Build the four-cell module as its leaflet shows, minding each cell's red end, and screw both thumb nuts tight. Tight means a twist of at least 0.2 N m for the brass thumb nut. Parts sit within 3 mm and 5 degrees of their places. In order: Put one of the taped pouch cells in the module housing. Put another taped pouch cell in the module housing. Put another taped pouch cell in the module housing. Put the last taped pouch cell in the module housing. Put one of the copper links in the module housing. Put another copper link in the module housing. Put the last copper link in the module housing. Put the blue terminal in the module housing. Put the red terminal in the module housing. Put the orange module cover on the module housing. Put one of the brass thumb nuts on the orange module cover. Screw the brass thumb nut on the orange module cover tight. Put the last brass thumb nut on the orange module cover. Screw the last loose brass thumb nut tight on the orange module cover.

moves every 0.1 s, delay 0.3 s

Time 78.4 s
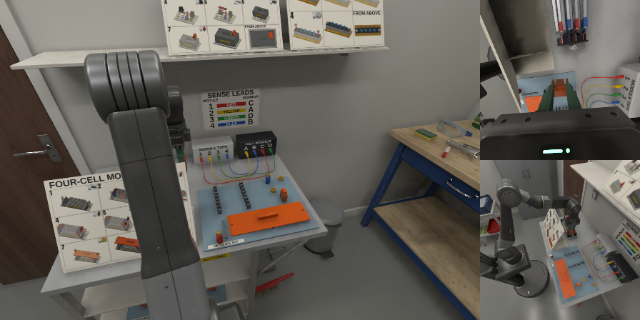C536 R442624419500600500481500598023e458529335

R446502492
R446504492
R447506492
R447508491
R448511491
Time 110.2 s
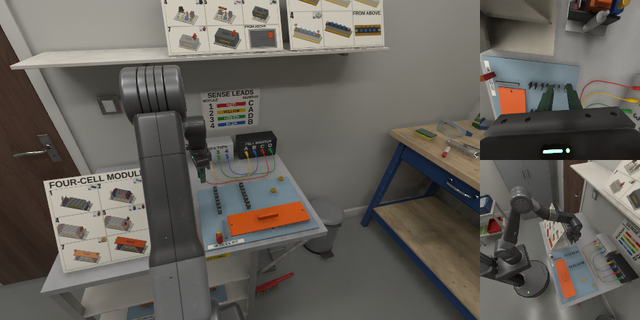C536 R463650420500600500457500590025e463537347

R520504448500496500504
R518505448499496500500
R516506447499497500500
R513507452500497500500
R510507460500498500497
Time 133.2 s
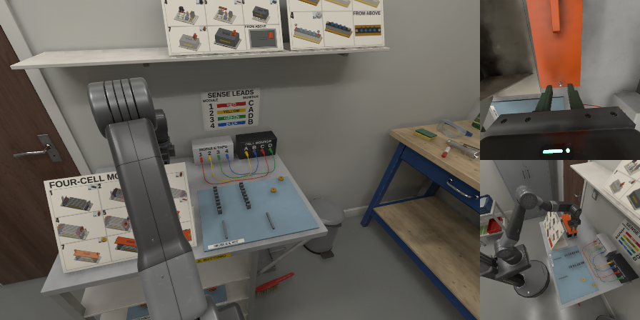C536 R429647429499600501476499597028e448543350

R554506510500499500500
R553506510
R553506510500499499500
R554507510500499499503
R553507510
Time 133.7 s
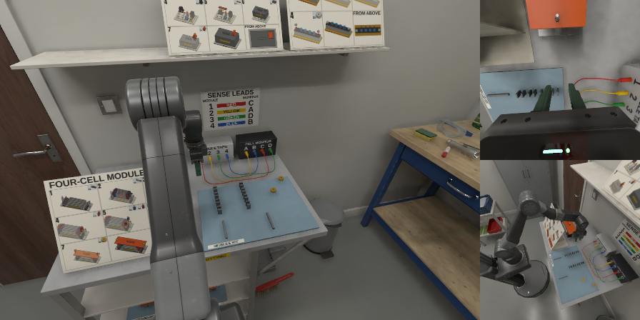C536 R458650435499600500474499597033e461544355

R553507511500499500500
R553508510
R553508510
R553508510501499499500
R552508510500499499504
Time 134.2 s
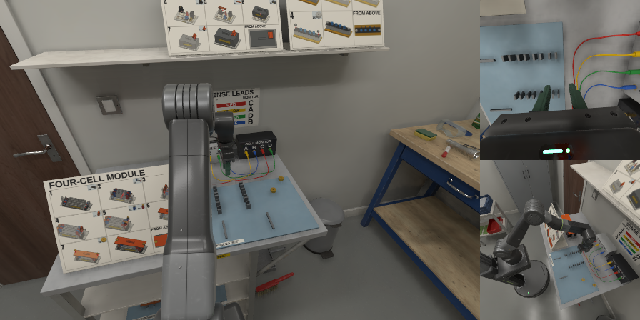C536 R488655442499600500473500596036e475549362

R552508510500499499500
R552509510
R552510510
R550511510500499500504
R547511509500499500497
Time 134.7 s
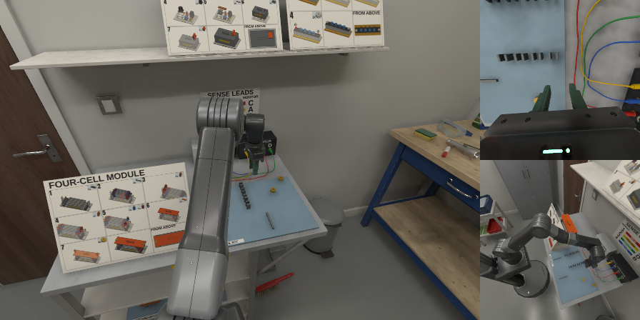C536 R517660448500600500471500596036e490559370

R539510507
R526508504
R514506502
R506503500
R503502499
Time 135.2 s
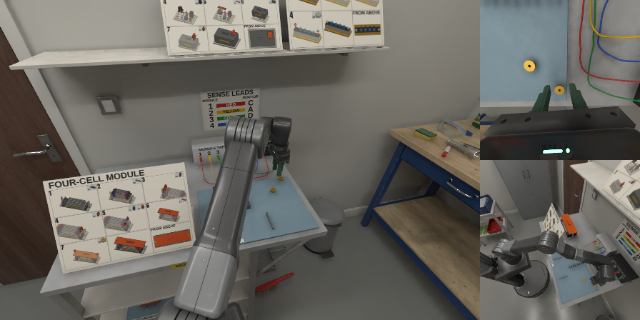C536 R544666454499600499470501595037e505575376

hold
R500500499
hold
hold
hold
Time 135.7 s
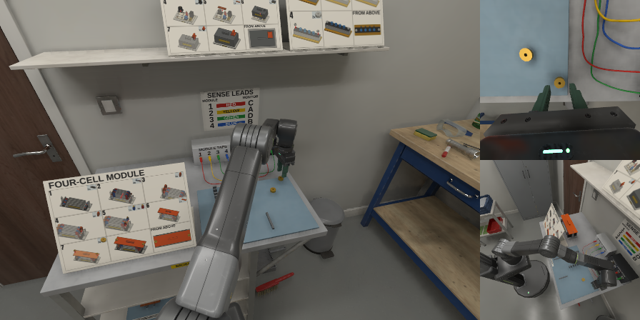C536 R548668455500600500470500595037e507579377

hold
hold
R498498498
hold
hold
R499499499
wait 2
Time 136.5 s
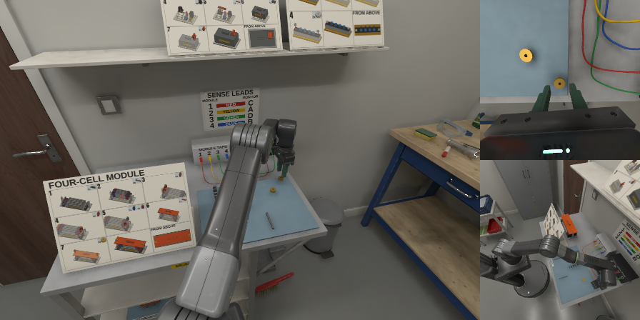C536 R548668454500600500470500595037e507579377

R500504498501503500500
R500512498501507500500
R499517498500506500500
R499519499500503500500
R499513499
R500505498
hold
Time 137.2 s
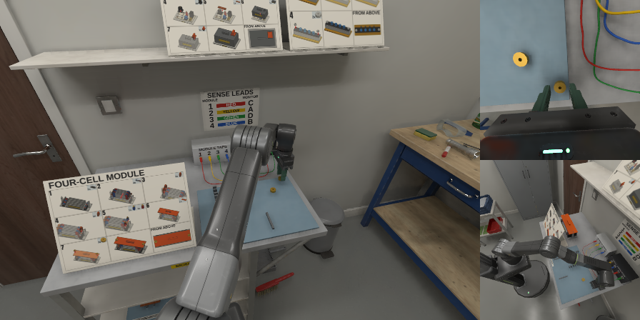C536 R548674454500600500477500597037e507581377

R500498499500500500463
hold
R499499499
hold
hold
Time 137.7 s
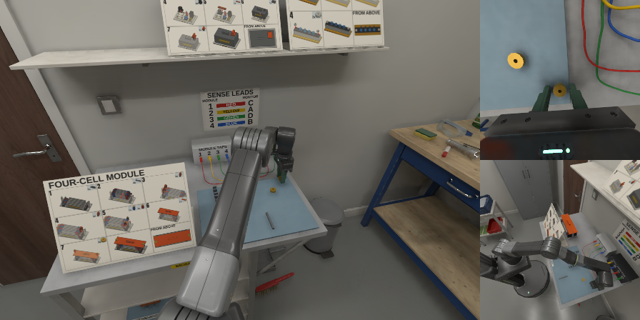C536 R548677454500600500478500597037e508583378

hold
hold
hold
hold
hold
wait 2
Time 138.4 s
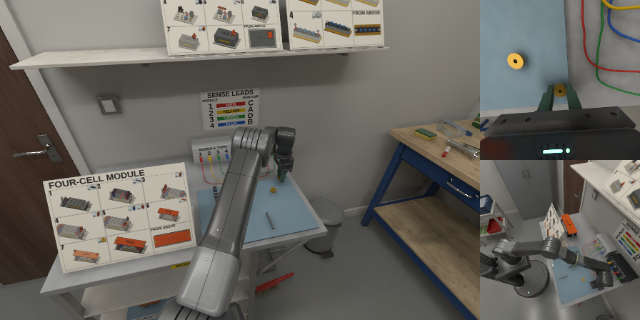C536 R548677454500600500478500597024e508583378

R498490498
R495481498
R482475496
R467474492
R456475490
R451479488500499500500
R449482488500496500500
R448484488500493500500
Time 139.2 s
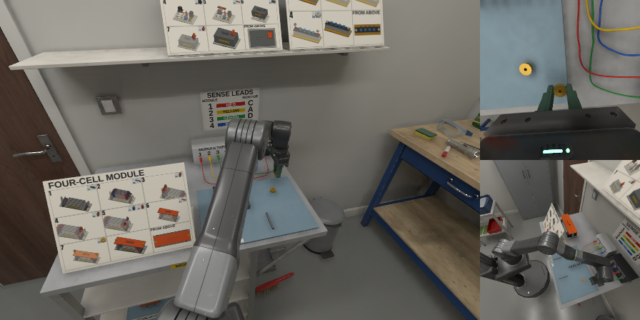C536 R540668453500600500478500597024e503573375

R447485488499490501500
R447486488499486501500
R447487487500482500500
R447487487500480500500
R447487488500478500500
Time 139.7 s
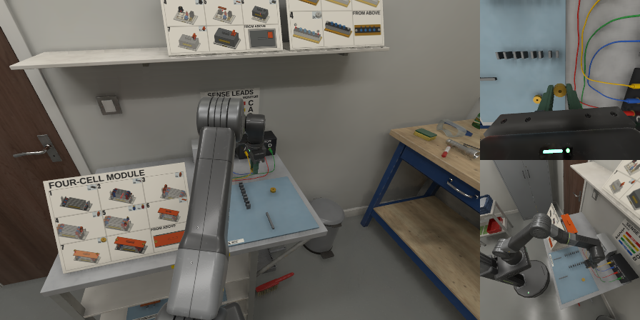C536 R512658447500600500468500595024e488557368

R447488488500476500500
R447488488500474500500
R447488487500473501500
R447489487500473501500
R447489488500472500500
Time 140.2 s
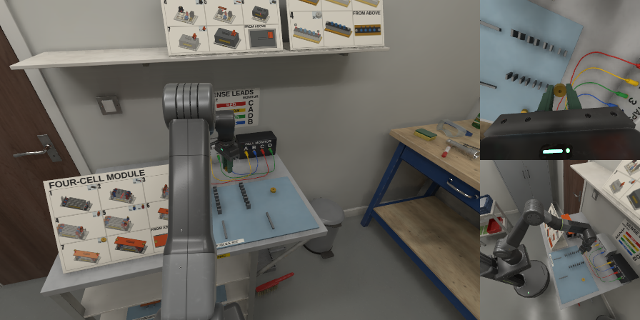C536 R483652441500600500434500575024e473548360

R446489488500471500500
R446489488500471500500
R447490487500472500500
R449491488500475501500
R458492490500482501500
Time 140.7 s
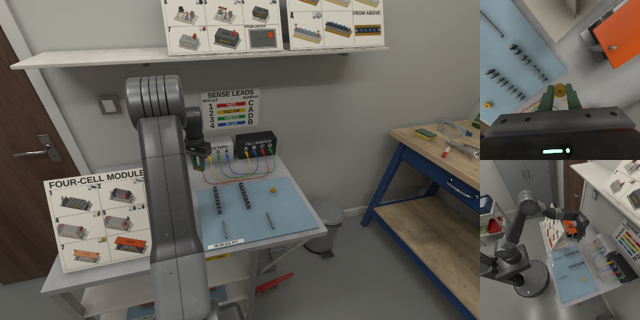C536 R454646434500600500405500530024e459543353

R468493492499490500500
R479495495500496500500
R489498497
R495498498
hold
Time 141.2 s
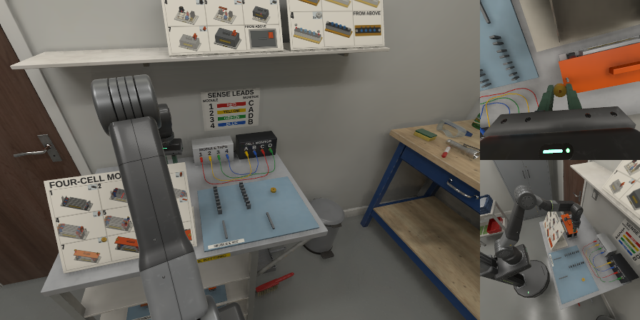C536 R431642429500600500400500492024e448542348

R500499499
hold
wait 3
R502500500
hold
hold
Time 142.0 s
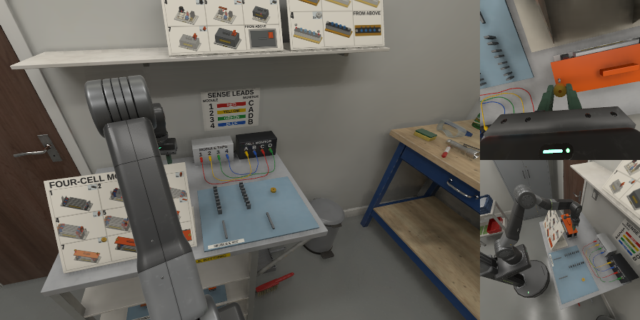C536 R425641428500600500400500490024e447542348

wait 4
R501505499
R501511499
R500514499
R500514499
R500514499
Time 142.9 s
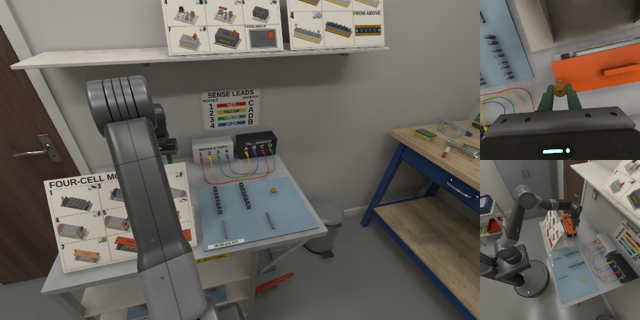C536 R426642429500600500400500490024e447542348

R501512499
R501510499
R500507499
R500504499
hold
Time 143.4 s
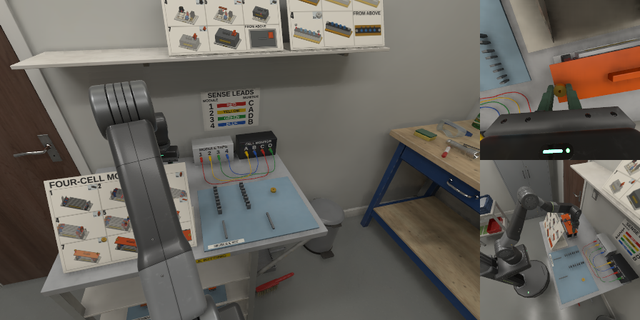C536 R426650429500600500400500490024e445545351

hold
R501501499501516500500
R501501499501534500500
R501501499500545500500
R501501499500550500500
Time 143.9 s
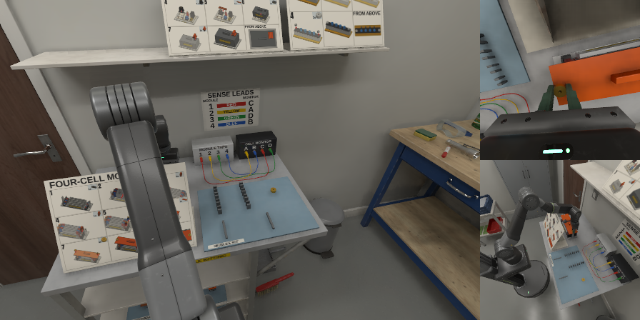C536 R426652429500600500400500490023e445546352

R501501499500552500500
R501501499500553500500
R501501499500553500500
R501501499500553501500
R501501499500553501500
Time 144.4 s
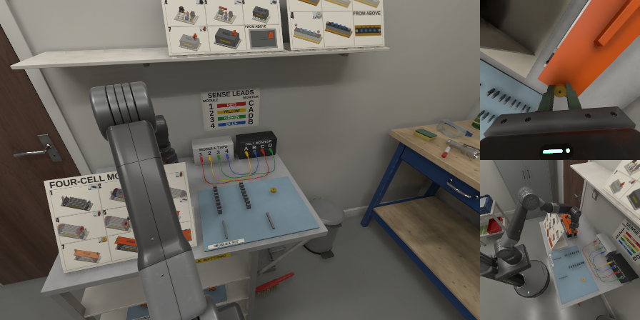C536 R426652429500600501425500566023e445546351

R502501498500553500500
R502500498500553500500
R502500498500554500500
R502500498500554500500
R501500498500553500500
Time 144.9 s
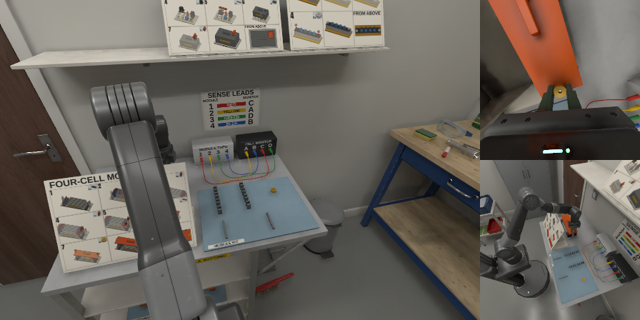C536 R426652429500600500515500599023e445546351

R501500498500553500500
R501500498500553500500
R501500497500553500500
R501500497501553500500
R501500497500553500500
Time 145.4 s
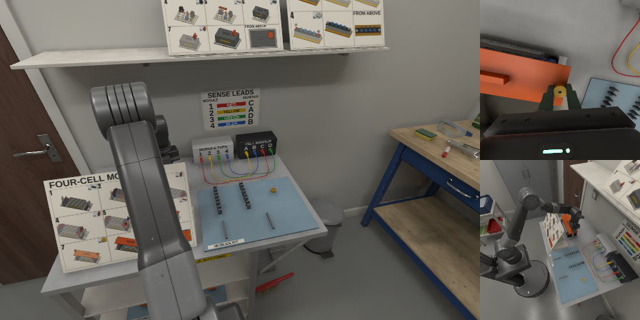C536 R426652429500600500592500540023e445546351

R501500497500553500500
R500500497500553500500
R500500497500553501500
R500500498500553501500
R500500498500553501500
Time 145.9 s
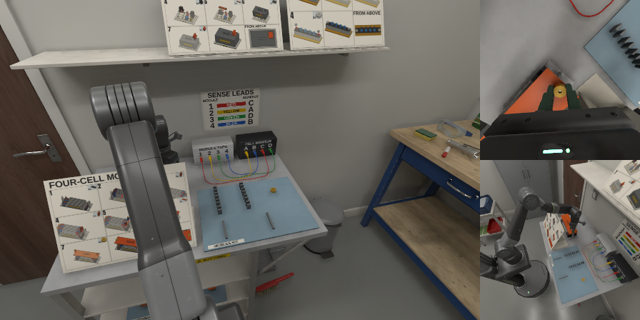C536 R426652429501600501583500444023e445546351

R500500498500553501500
R500500498500553501500
R500500498501553501500
R500500498501550501500
R500500499500539501500
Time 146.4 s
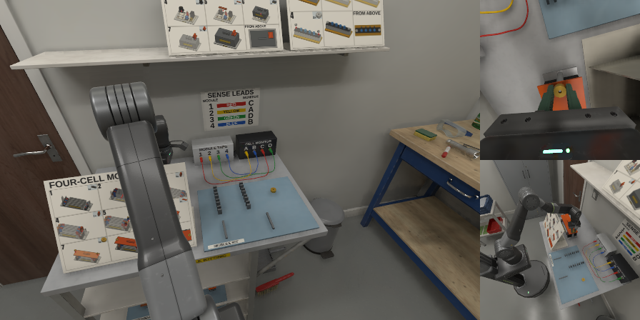C536 R426653429501600500498500400023e445546351

R500500499500526500500
R500500499500513500500
hold
hold
R500500499500500500514
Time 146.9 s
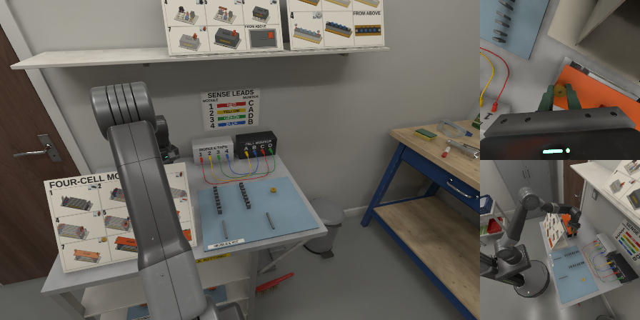C536 R426653429500600500427500432023e445546351

R500500499500500500511
hold
hold
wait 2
R500499499501497500500
R501499499500483500500
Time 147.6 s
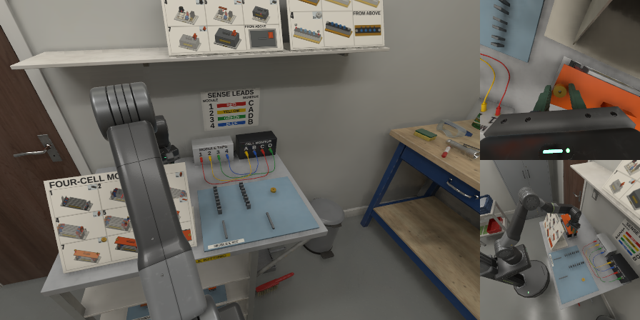C536 R426653429500600500425500434034e445546351

R501499499500466500500
R500499499500454500500
R500499499500448500500
R500499500500446500500
R501499499500446500500
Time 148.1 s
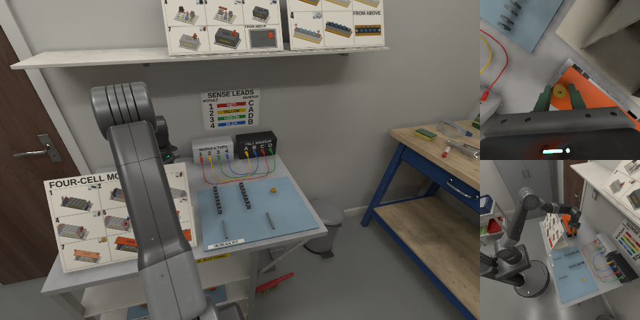C536 R426653429500600500452501412034e445546351

R501499499500446500500
R501499499500445500500
R500499499500445500500
R500499499500446499500
R500499499500446499500
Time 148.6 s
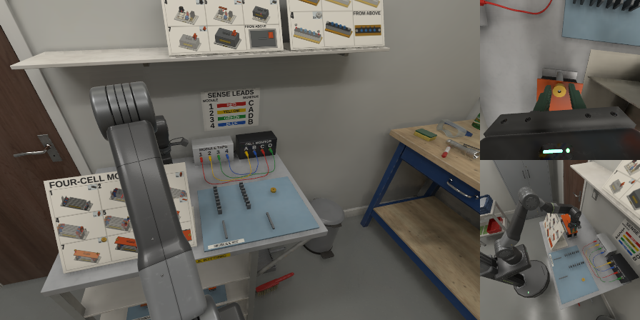C536 R426653429500600501551501414034e445546351

R500500499500445500500
R501500499500445500500
R501499499500446500500
R500499499500446500500
R500499500500445499500
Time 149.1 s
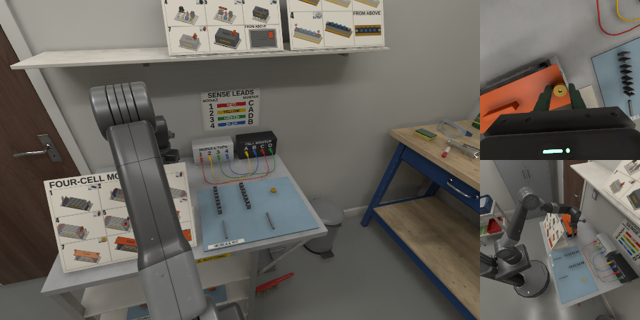C536 R426653429500600501600500501034e445546351

R501499500500445499500
R501499499500446500500
R501499499500446500500
R500499499500445500500
R500500499500445500500
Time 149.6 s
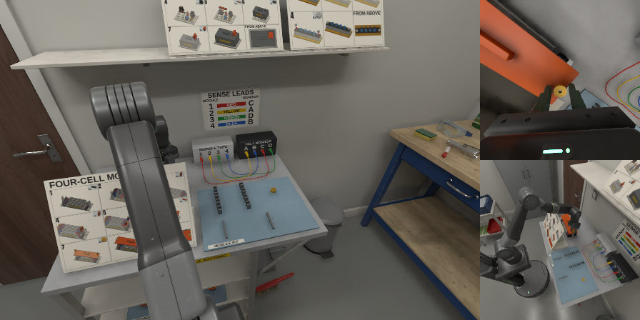C536 R426653429500600501549499587034e445546351

R500500499500446499500
R501499499500446499500
R500499499500445500500
R501499499500445500500
R501499499500448500500
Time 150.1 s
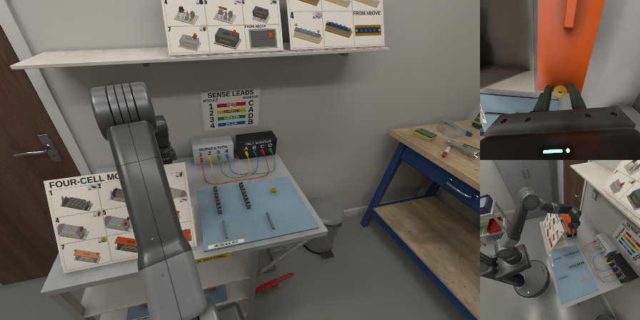C536 R426653429500600500450500586034e445546351

R500499499500460500500
R500499499500473500500
R500499499500486500500
hold
hold
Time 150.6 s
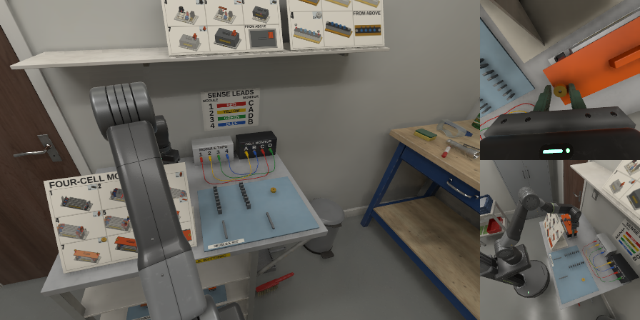C536 R426653429500600500401500514034e445546351

R501500499500500500466
hold
hold
hold
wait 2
R501499499500503500500
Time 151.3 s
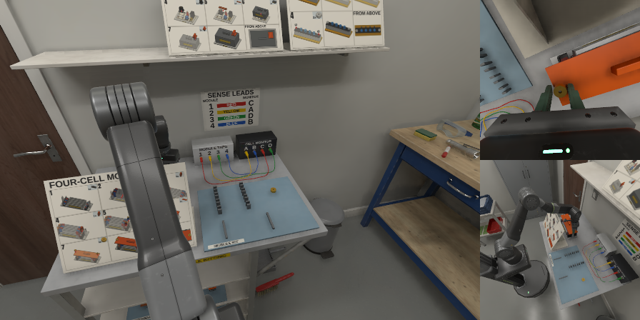C536 R426653429500600500400500506023e445546351

R501499499501518500500
R501499499501534500500
R501499499500545500500
R501499499500552501500
R501499499500555501500
R501499499500555500500
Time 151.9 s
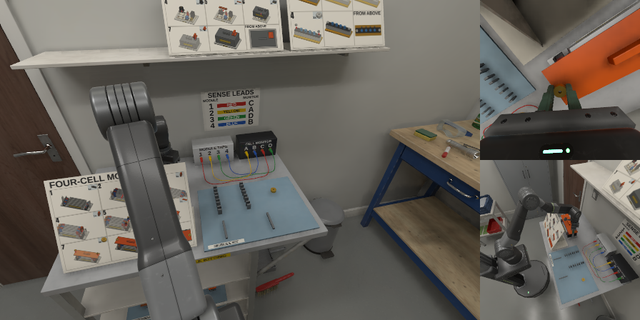C536 R426653429500600501405500533023e445546351

R501499499500554500500
R501499498501554500500
R501499498501555500500
R501499498500555501500
R501499498500555501500
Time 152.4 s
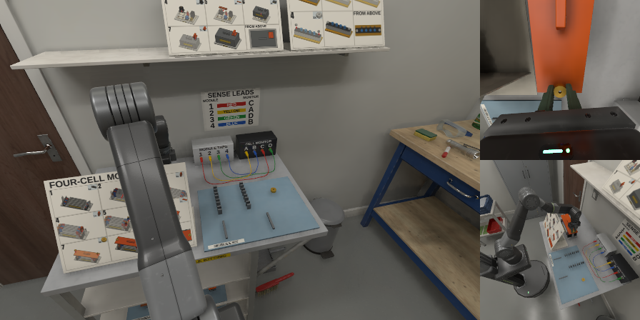C536 R426653429500600500478500598023e445546351

R501499498500555500500
R501499498500554500500
R501499498500554500500
R501499498500555500500
R501499498500555500500
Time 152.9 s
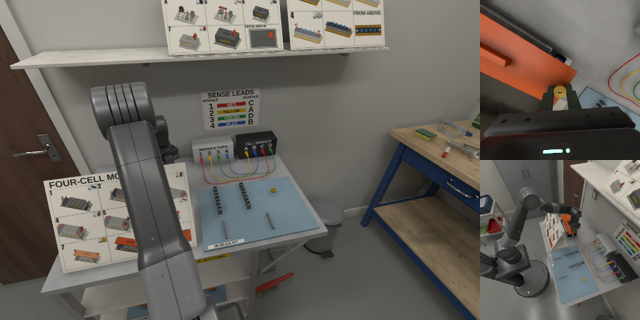C536 R426653429500600500574500567023e445546351

R501499498500555500500
R501499498501555500500
R500499498501554500500
R500499498500554500500
R500499498500555501500
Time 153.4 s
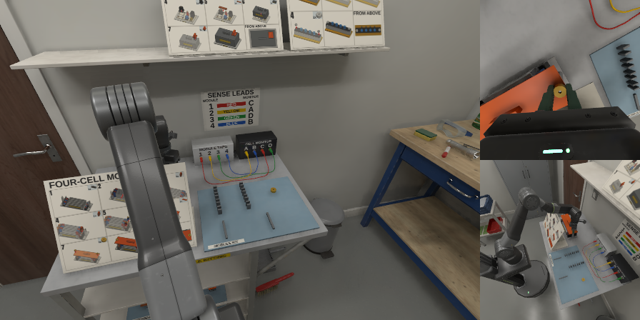C536 R426653429500600500598500480023e445546351

R500499498500555501500
R500499498500554500500
R500499498501554500500
R500499498501555501500
R500499498501553501500
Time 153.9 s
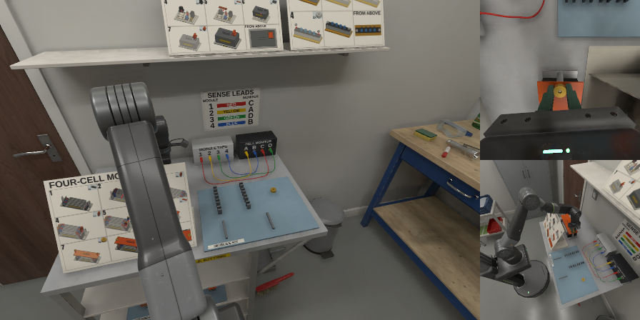C536 R426653429500600500522500402023e445546351

R500499498501541500500
R500499499500527500500
R500499499500513500500
hold
hold
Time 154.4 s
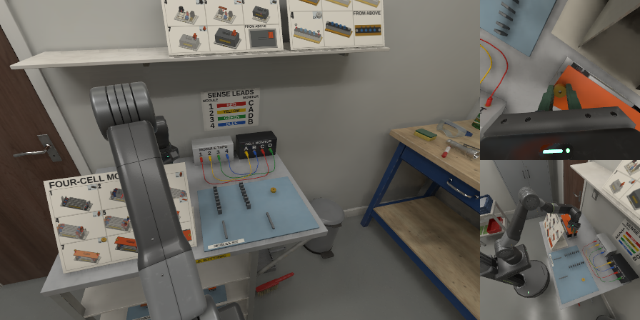C536 R426653429500600500437500422023e445546351

R500499499500500500514
R500499499500500500511
hold
hold
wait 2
R501499499500497500500
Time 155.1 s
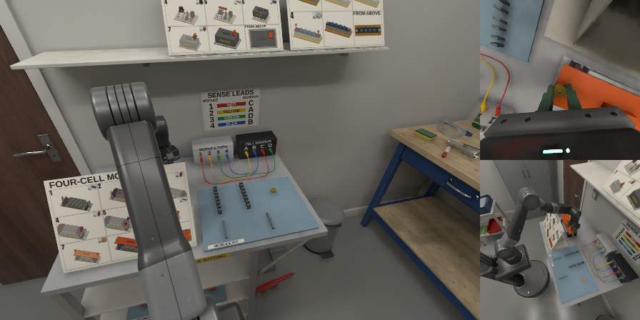C536 R426653429500600500425500434026e445546352

R501499499500483500500
R501499499500466500500
R500499499500455500500
R500499499500449500500
R500499499500446500500
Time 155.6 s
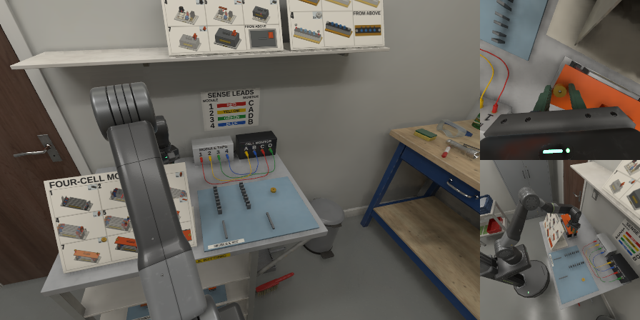C536 R426653429500600500432500426034e445546352

R501500499500445500500
R501500499500445500500
R500499499500445500500
R500499499500446500500
R500499499500446500500
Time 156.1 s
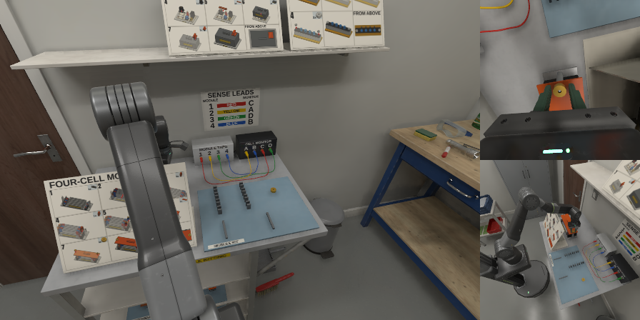C536 R426653429500600500512500401034e445546351

R501499499500445500500
R501499499500445500500
R500499499500446499500
R500499499500446499500
R500499499500445500500
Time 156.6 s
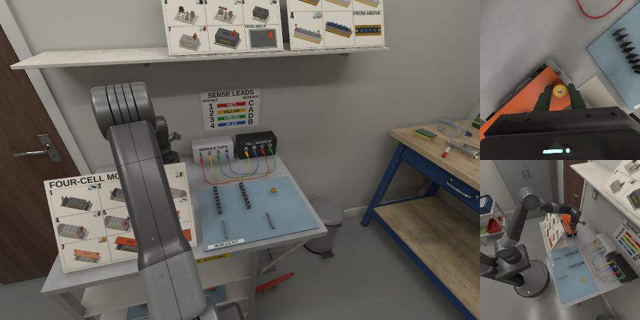C536 R426653429500600500592500460034e445546351

R501499499500445500500
R501499499500446500500
R500500499500446500500
R500500500500445500500
R501499499500445500500
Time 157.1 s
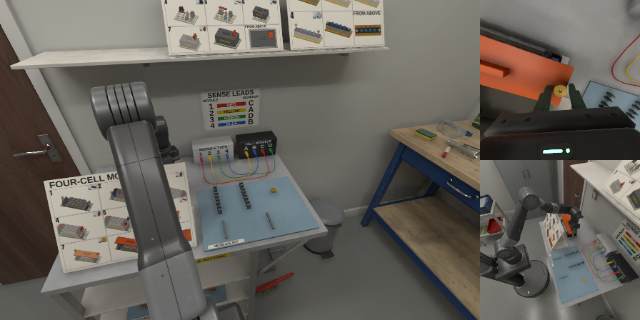C536 R426653429500600500574500568034e445546351

R501499499500446499500
R500499499501446499500
R500499499500445500500
R501499499500445500500
R501499499500446500500
